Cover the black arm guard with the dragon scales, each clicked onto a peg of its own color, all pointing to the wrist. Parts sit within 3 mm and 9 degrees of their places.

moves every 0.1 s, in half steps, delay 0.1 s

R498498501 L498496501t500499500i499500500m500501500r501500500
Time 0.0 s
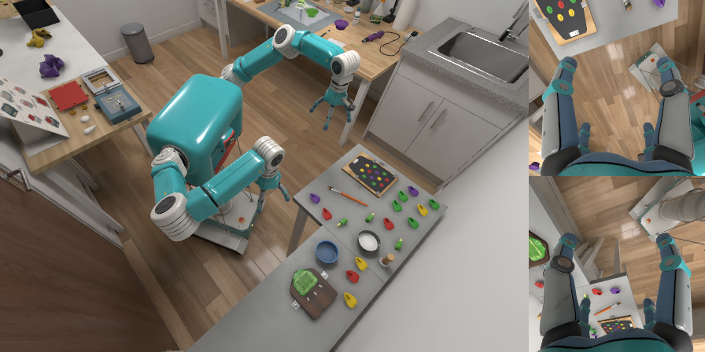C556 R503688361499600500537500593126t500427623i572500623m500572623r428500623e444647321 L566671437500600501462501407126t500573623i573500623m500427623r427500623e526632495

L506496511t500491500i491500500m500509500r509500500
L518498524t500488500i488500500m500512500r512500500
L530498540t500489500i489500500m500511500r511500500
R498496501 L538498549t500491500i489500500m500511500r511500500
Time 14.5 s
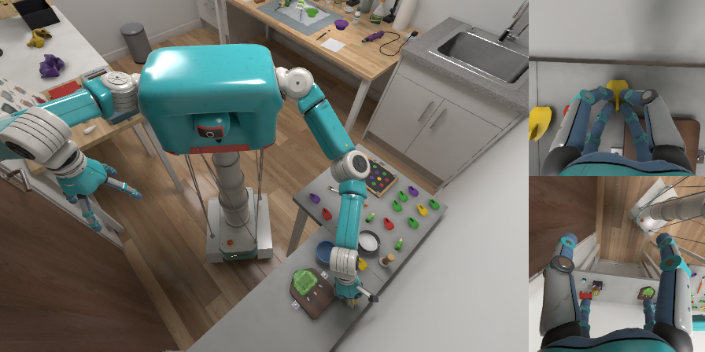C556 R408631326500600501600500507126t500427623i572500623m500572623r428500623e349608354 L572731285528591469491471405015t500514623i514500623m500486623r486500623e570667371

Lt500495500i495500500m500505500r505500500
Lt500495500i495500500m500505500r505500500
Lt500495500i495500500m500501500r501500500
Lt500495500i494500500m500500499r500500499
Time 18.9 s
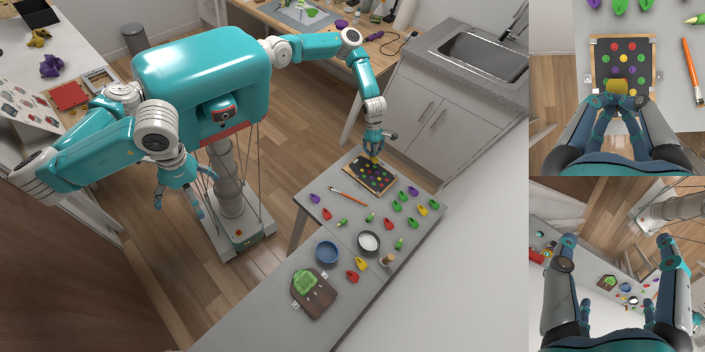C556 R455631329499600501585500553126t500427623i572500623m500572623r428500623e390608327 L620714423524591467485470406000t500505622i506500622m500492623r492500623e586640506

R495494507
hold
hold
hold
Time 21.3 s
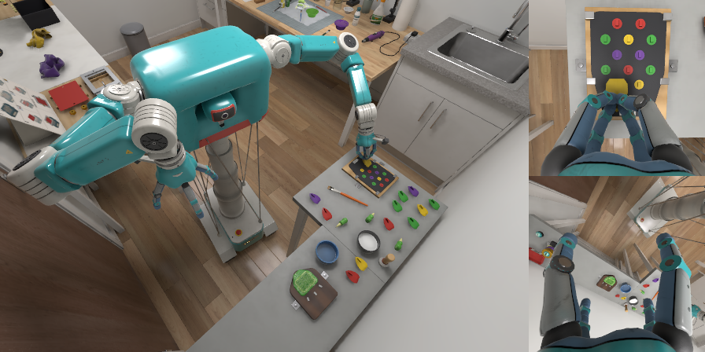C556 R454631330499600501585500553126t500427623i572500623m500572623r428500623e389608327 L617725427525591468488471405001t500506622i506500623m500491623r491500624e585646507

hold
hold
hold
hold
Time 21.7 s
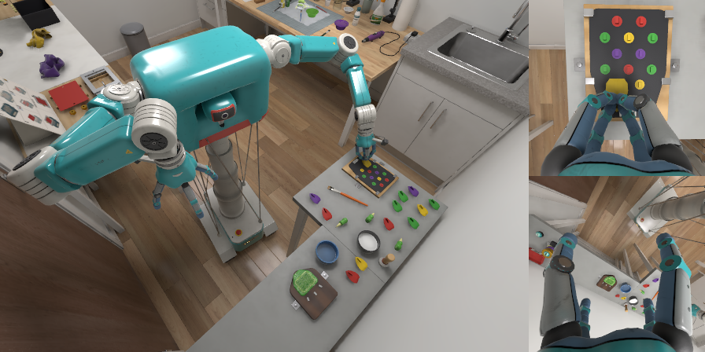C556 R454630330499600501585500553126t500427623i572500623m500572623r428500623e389608327 L616726427525591468488471405001t500506622i506500623m500491623r491500624e585647507

hold
L500498500
hold
hold
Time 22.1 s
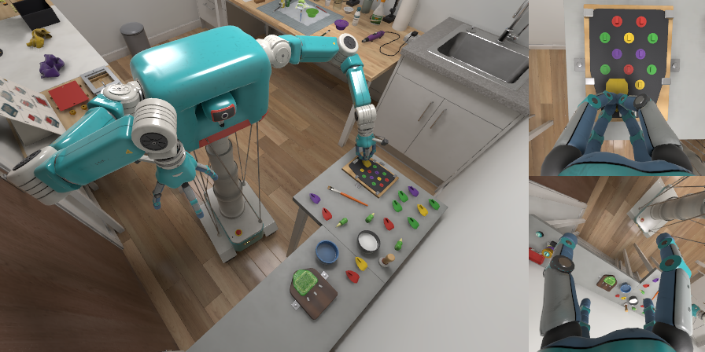C556 R454630330499600501585500553126t500427623i572500623m500572623r428500623e389608327 L617726427525592468488471405001t500506622i506500623m500491623r491500624e585647507

L502498499t500495497i491500495m500511494r511500494
L503498497t500498499i496500498m500505498r505500498
L505498496t500501500i501500500m500499500r499500500
L508498494503500500500t500502500i502500500m500498500r498500500
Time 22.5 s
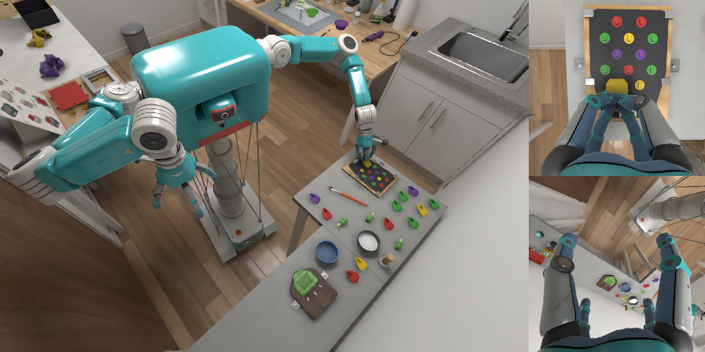C556 R454630330499600501585500553126t500427623i572500623m500572623r428500623e389608327 L617726427525592469488471405002t500506623i507500623m500491624r491500624e585647507

L514500486511500507500t500503500i503500500m500497500r497500500
L519504479519500513500t500504499i504500499m500496499r497500499
L522506474522500518500t500507500i507500500m500493499r494500499
L521506472522500518500m500495499r495500499
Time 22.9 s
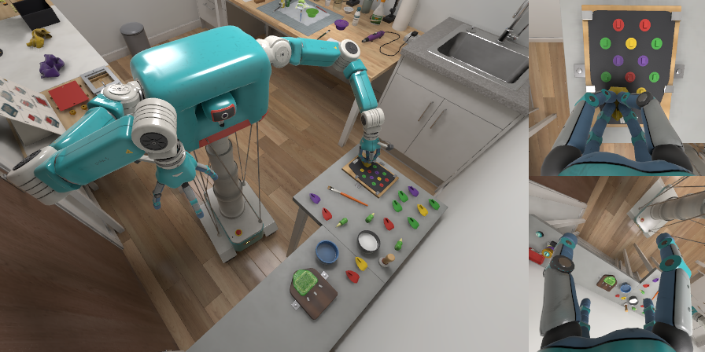C556 R454630330499600501585500553126t500427623i572500623m500572623r428500623e389608327 L620727424519596478490479403009t500510622i510500623m500488623r487500624e586650501

L513506481515500511500t500505501m500497500r497500500
L505508493
L498514501500500500500
L498522501
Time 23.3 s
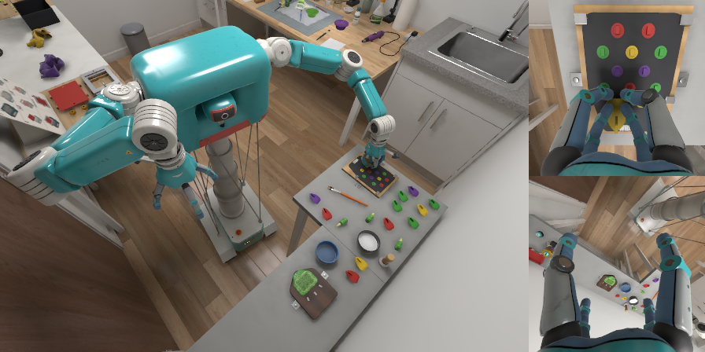C556 R454631330499600501585500553126t500427623i572500623m500572623r428500623e389608327 L622729420512598486491487401018t500516623i516500623m500484623r484500623e588654491

L500532503
L498538504
L497536505m500496503r496500503
Lm500493505r493500504
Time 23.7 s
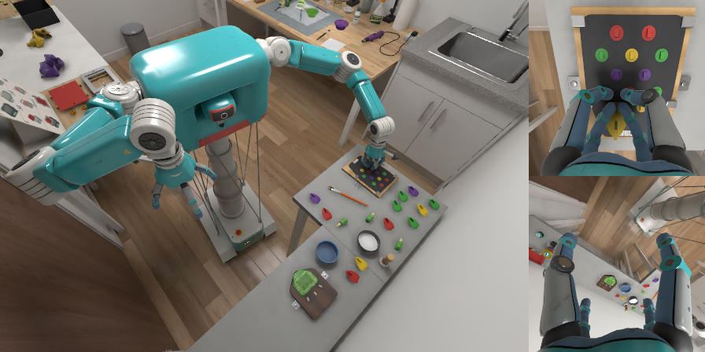C556 R454631330500600501585500553126t500427623i572500623m500572623r428500623e389608327 L623731419513598485491486401013t500516623i516500623m500489619r489500620e587656489

Lm500492505r492500505
Lm500491506r491500505
L495526509m500489506r490500506
L495508509m500488507r488500506
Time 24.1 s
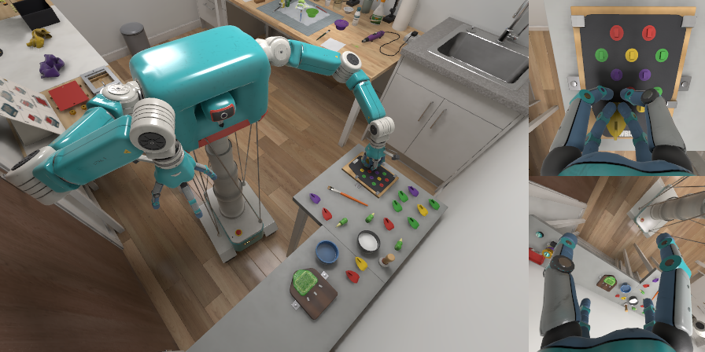C556 R454631330500600501585500553126t500427623i572500623m500572623r428500623e389608327 L623731419513598485491487401013t500516623i516500623m500489620r489500620e587656489

L495486509501498502500m500487507r487500506
L492464512501490502500m500485507r486500506
L487450513500482500500r489500504
L485450513500474500500m500500499r501500499
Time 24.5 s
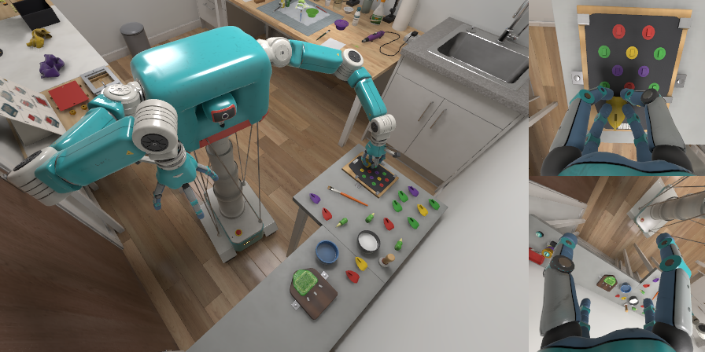C556 R454631330499600501585500553126t500427623i572500623m500572623r428500623e389608327 L622726421513598487495487401024t500516623i516500623m500478627r478500626e588653491

L480460514500468500500m500506497r506500497
L477468516498466501500m500507496r507500497
L474472519498466501500
L471476521501466502500
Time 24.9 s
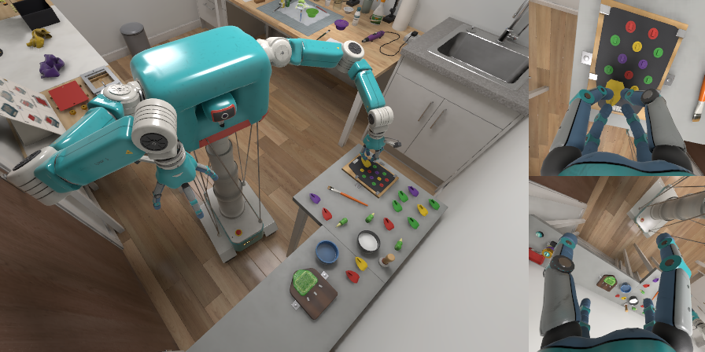C556 R454631330499600501585500553126t500427623i572500623m500572623r428500623e389608327 L618719424515598490518487403021t500516623i516500623m500482624r482500624e588648495

L471478521501468502500m500501499
L472480523501468502500m500501500
L474480522501468502500
L483486514500480500500
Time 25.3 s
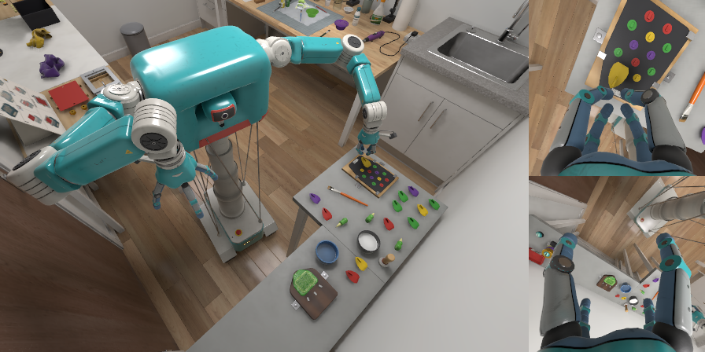C556 R454630330499600501585500553126t500427623i572500623m500572623r428500623e389608327 L612714428517598494542488410019t500516623i516500623m500484623r483500624e588644500

hold
L498498501
hold
B500500499
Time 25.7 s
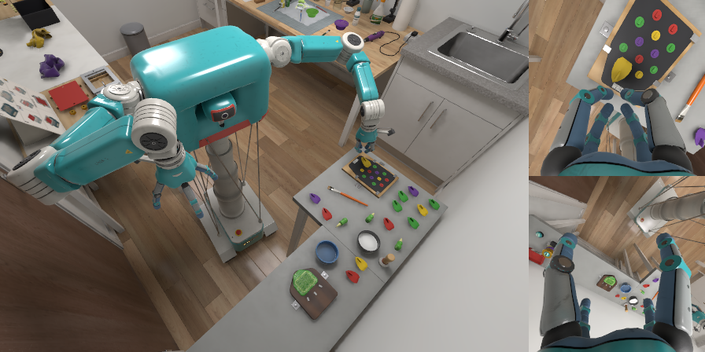C556 R454630330499600501585500553126t500427623i572500623m500572623r428500623e389608327 L610713429517598495547487412019t500516623i516500623m500484623r483500624e588642501

B502500494
B504500482
L500498497 B507500467
R496498501 B510499453
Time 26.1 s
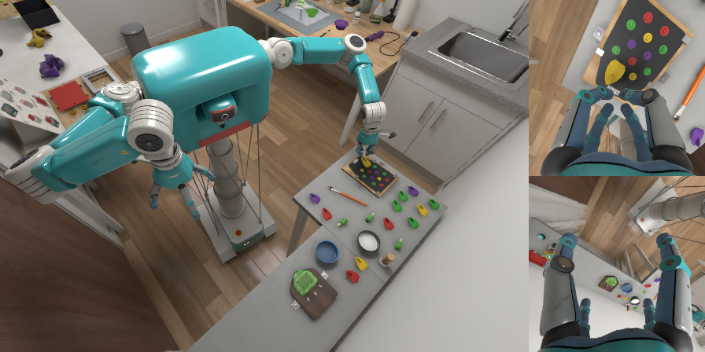C556 R451630329499600501586500550126t500427623i572500623m500572623r428500623e388608328 L611713424517598494544487411019t500516623i516500623m500484623r483500624e589642498

B513497443
L499500496 B515496435
B517495431
B518493432
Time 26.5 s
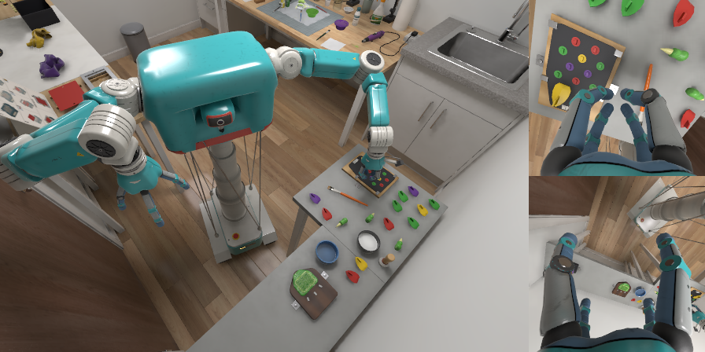C556 R433630327500600501594500534126t500427623i572500623m500572623r428500623e372608336 L607713389516598491527487404019t500516623i516500623m500484623r483500624e599643469

R499498498 B518490435
B517488442
B517486449
B516484458
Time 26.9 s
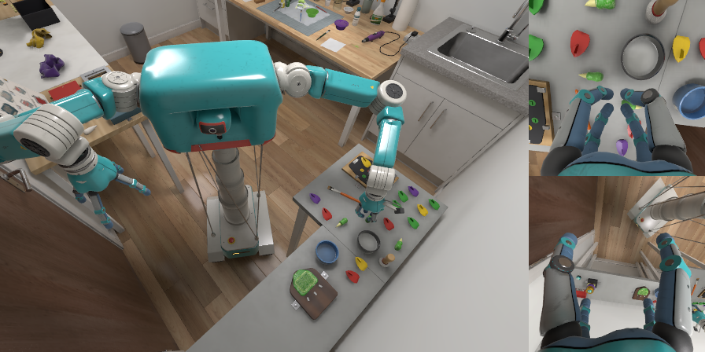C556 R410630328500600501599500510126t500427623i572500623m500572623r428500623e353608352 L594713347513598488503488401019t500516623i516500623m500484623r483500624e606643426

B515482466
B513480476
L501498502 B510479489
L503498503 B506478503
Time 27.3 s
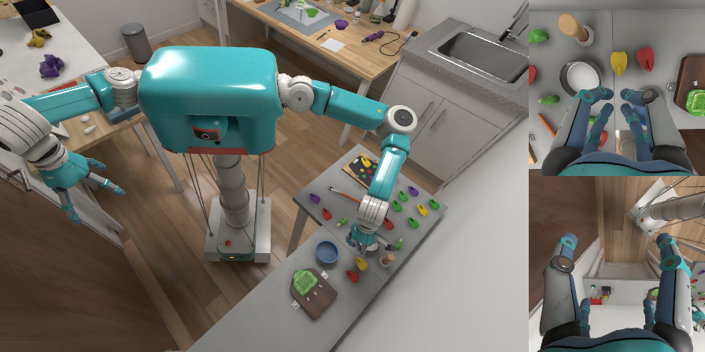C556 R396631330500600501600500495126t500427623i572500623m500572623r428500623e342608364 L581713322511598486488488401019t500516623i516500623m500484623r483500624e604643395

R504496505 L504496507
hold
hold
hold
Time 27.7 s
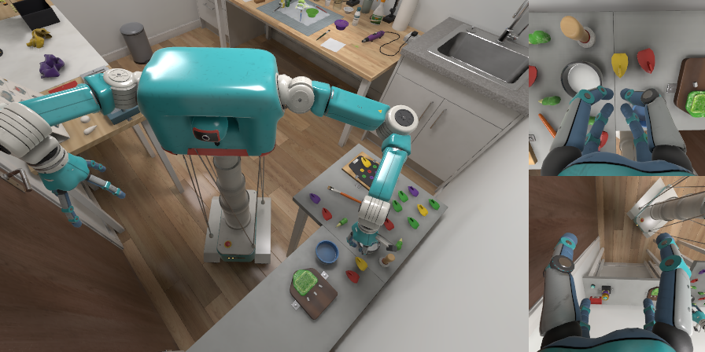C556 R398630328500600501600500497126t500427623i572500623m500572623r428500623e343608362 L583713323511598486490487401019t500516623i516500623m500484623r483500624e604642395

hold
hold
hold
L507516489 B500500500
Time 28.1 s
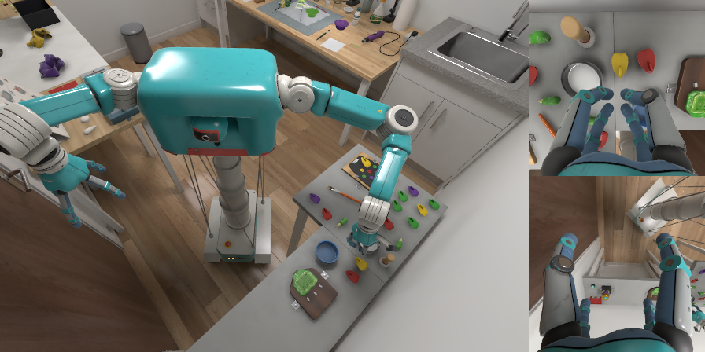C556 R398630328500600501600500497126t500427623i572500623m500572623r428500623e343608362 L583713323511598486490488401019t500516623i516500623m500484623r483500624e604643395

L514538476500498500500
L517552468
L520554468500496500500
L513548479
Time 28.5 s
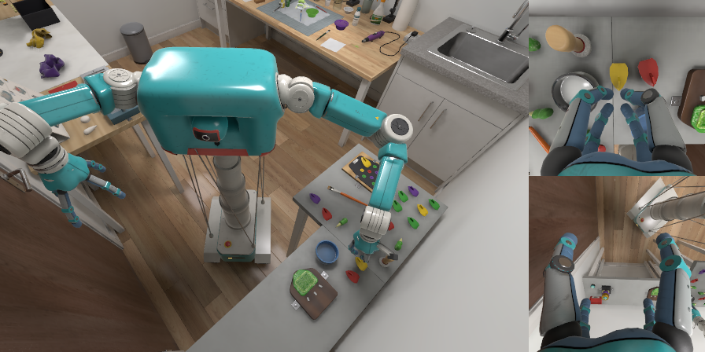C556 R398630328500600501600500497126t500427623i572500623m500572623r428500623e343608362 L586722318511598487491488401019t500516623i516500623m500484623r483500624e602648392

L508536488
L506526495
L503518497
L502510499
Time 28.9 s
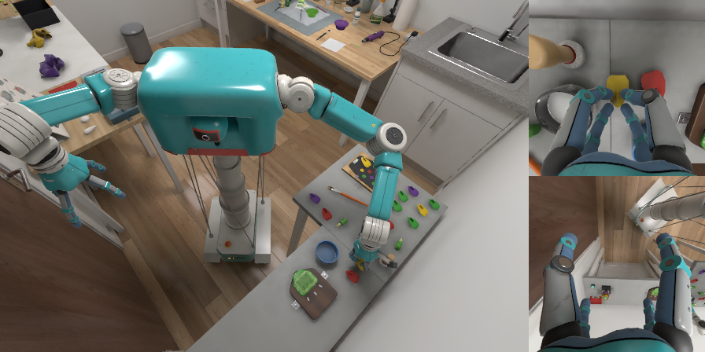C556 R398630328500600501600500497126t500427623i572500623m500572623r428500623e343608362 L588730315511599487492488401019t500516623i516500623m500484623r483500624e599654389

L501502502
hold
hold
Lt500496500i496500500m500505500r505500500
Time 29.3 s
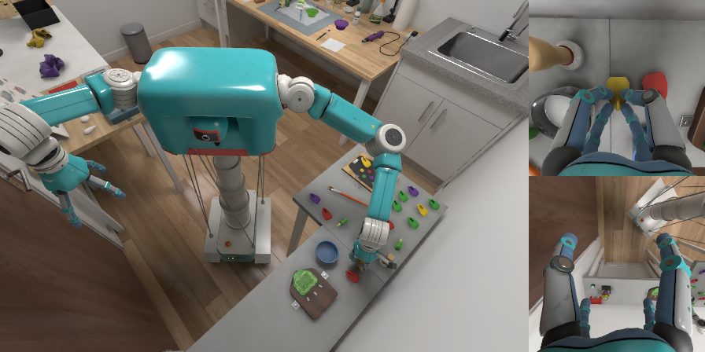C556 R398630328500600501600500497126t500427623i572500623m500572623r428500623e343608362 L588731315512598487492488401019t500516623i516500623m500484623r483500624e599655389

Lt500495500i495500500r506500500
L498496501t500495500i495500500m500506500
Lt500495500i494500500m500506500r506500500
Lt500495500i494500500m500506500r506500500
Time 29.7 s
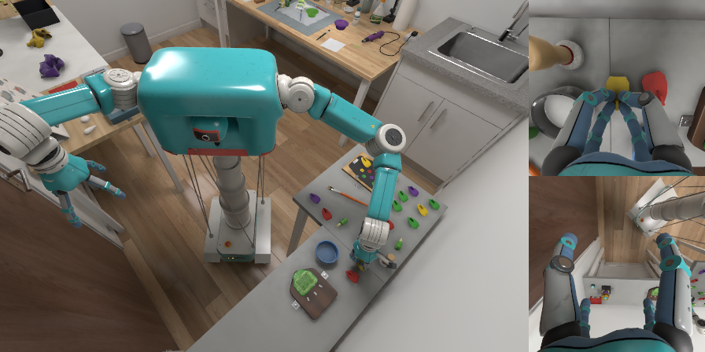C556 R398630328500600501600500497126t500427623i572500623m500572623r428500623e343608362 L588731315512598487492488401009t500511623i512500623m500488624r488500624e599655389

Lt500495500i494500500m500502499r503500499
Lt500495500i494500500m500501499r501500499
Li496500499m500503498r503500498
Lt500497498i494500496m500510496r510500496
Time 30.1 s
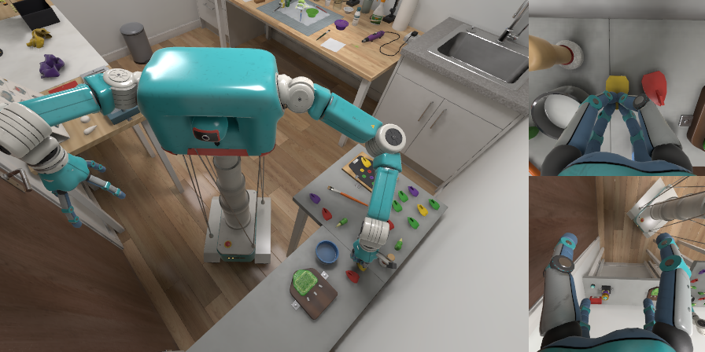C556 R398630328500600501600500497126t500427623i572500623m500572623r428500623e343608362 L588731315512598487492488401004t500507624i507500625m500489624r489500624e599655389

Lt500495496i491500494m500513494r514500494
Lr512500495
Lr511500494
hold
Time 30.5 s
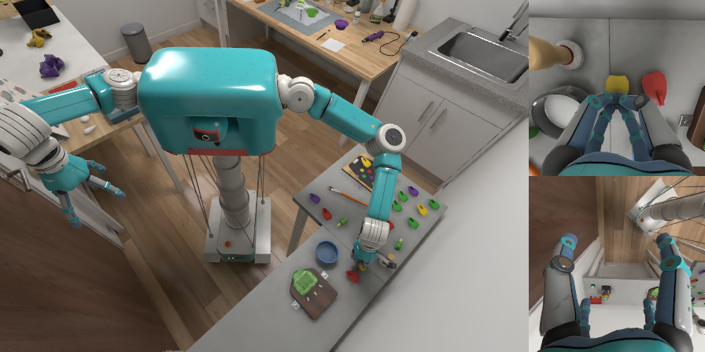C556 R398630328500600501600500497126t500427623i572500623m500572623r428500623e343608362 L588731315512598487492488401002t500507623i507500624m500491624r491500624e599655389

hold
L498474504500502500500t500492495i487500492m500515491r515500491
L495448509500506500500t500490494i485500490m500517490r517500490
L486434527498518501500m500518490r518500490
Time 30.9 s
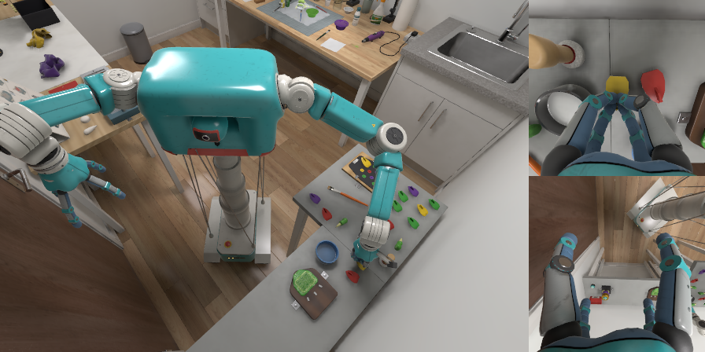C556 R398630328500600501600500497126t500427623i572500623m500572623r428500623e343608362 L588728315511598487491488401002t500506623i506500623m500491624r491500624e599654389

L474438544500530503500
L471446553501534502500i485500490
L473454549501530502500i484500490m500518489r518500489
L481472531500518503500t500490494i483500489m500519488r519500488
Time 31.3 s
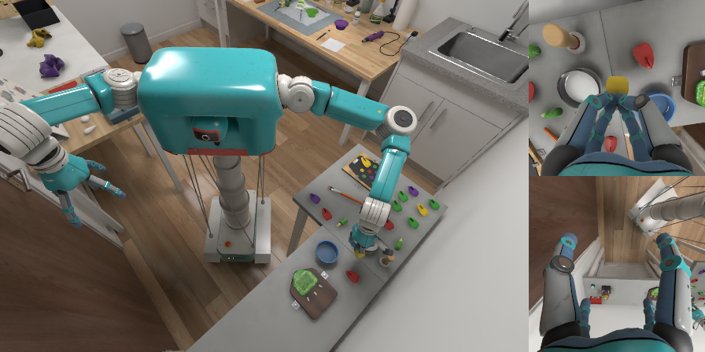C556 R398630328500600501600500497126t500427623i572500623m500572623r428500623e343608362 L583716324508599485471488405001t500506622i506500623m500492624r491500624e604644396

Lt500489493i482500488m500520487r521500487
L500498503m500521487
Lt500488492m500521486r521500486
Li481500487r522500486 B499500500
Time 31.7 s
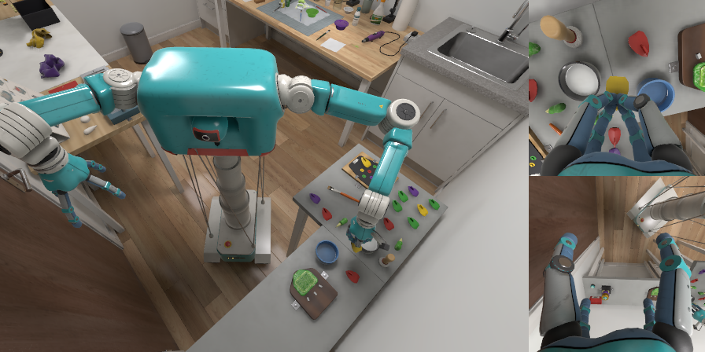C556 R398630328500600501600500497126t500427623i572500623m500572623r428500623e343608362 L581714327506599484466487407000t500506622i506500623m500492624r492500624e606639399

Lm500522485r522500485 B492500507
Lt500488492i480500486 B480500519
L501496507500500500500r523500485 B466500531
R501492514 L502494512m500523485 B454500539
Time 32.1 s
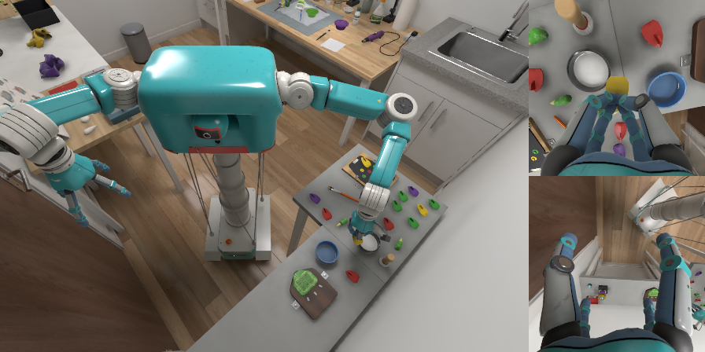C556 R402631330500600502600500501126t500427623i572500623m500572623r428500623e344608363 L584714337506599485470488405000t500505622i506500623m500492624r492500624e606639407

R500494510 B445501549
R501498502 L501496504 B441501558
B441502563
B444502565
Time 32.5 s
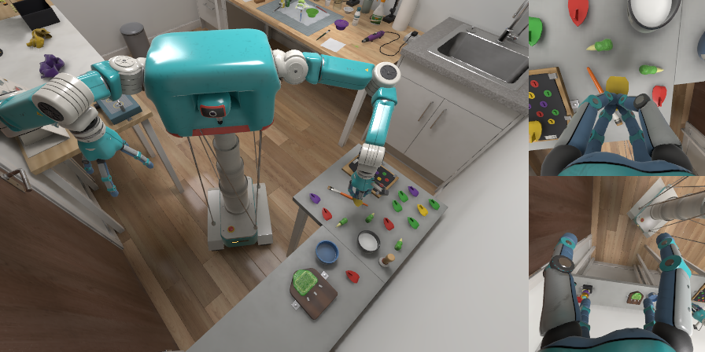C556 R412630349500600501599500513126t500427623i572500623m500572623r428500623e351608373 L593713377508599486481488403000t500505622i506500623m500492624r492500624e606639445

B452503561
B463504556
B477504547
hold
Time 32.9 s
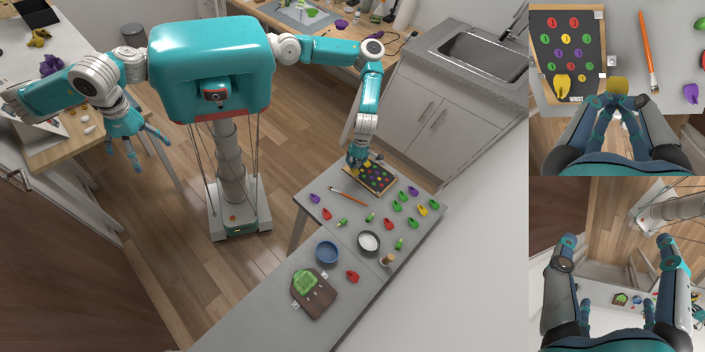C556 R419630364500600500597500522126t500427623i572500623m500572623r428500623e356608381 L597713409509599486491487401000t500505622i506500623m500492624r492500624e602639481

hold
L499498496
R494498502 L496496498
hold
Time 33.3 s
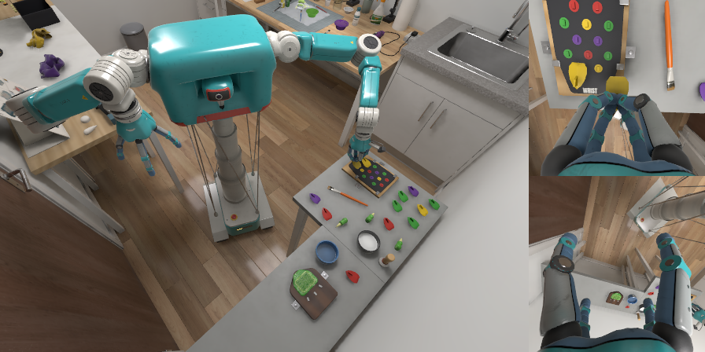C556 R425631361499600501596500527126t500427623i572500623m500572623r428500623e362608378 L600714416510599487496488401000t500505622i506500623m500492624r492500624e601639492

hold
hold
hold
hold
